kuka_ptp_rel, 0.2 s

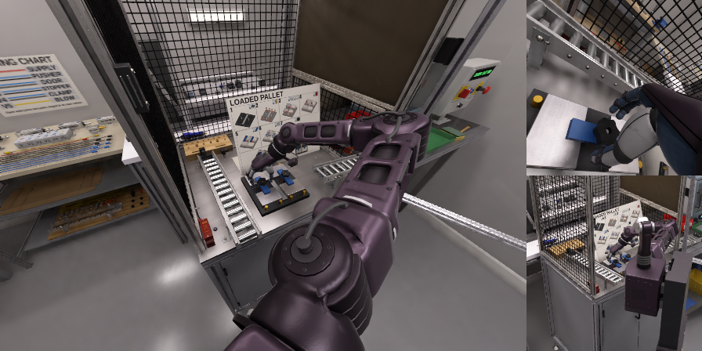R joints 62 108 -83 100 129 -45 -61, 323 -466 66, 0 0 -100, 83 56 0, 53, tips 13 5 105, 20 72 106, 5 70 105, -8 33 55, -18 33 50. Torso joints 689. Base. Head -60 43. Camera 90 -76 515, 36 -63 -68, -87 -50 0

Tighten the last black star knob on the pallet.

PTP_REL {A1 1.69, A2 -1.85, A3 -0.49, A4 -3.53, A5 2.61, A6 -6.32, A7 -8.83}
GRIP(44.5)
SET_thumb({thumb_x 0.8, thumb_y 4.0, thumb_z 0.6})
SET_index({index_x 0.0, index_y 0.6, index_z 0.0})
